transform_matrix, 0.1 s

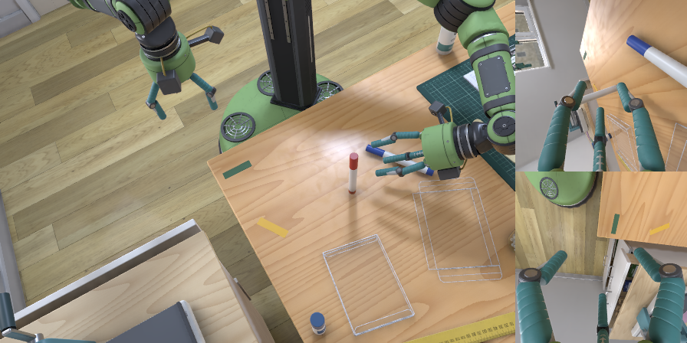R 477 68 974, 0 0 -100, 0 100 0, 102. L 400 437 825, 23 -85 -47, -51 31 -80, 53. Camera 873 503 1636, -39 -32 -87, -40 91 -16
right matrix: -1.000 0.001 -0.001 0.477 0.001 1.000 0.000 0.068 0.001 0.000 -1.000 0.974; gripper: 0.102
left matrix: -0.830 -0.509 0.228 0.400 -0.424 0.310 -0.851 0.437 0.363 -0.803 -0.473 0.825; gripper: 0.053

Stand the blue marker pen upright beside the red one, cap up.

left matrix: -0.844 -0.508 0.172 0.387 -0.451 0.500 -0.739 0.441 0.289 -0.701 -0.652 0.818
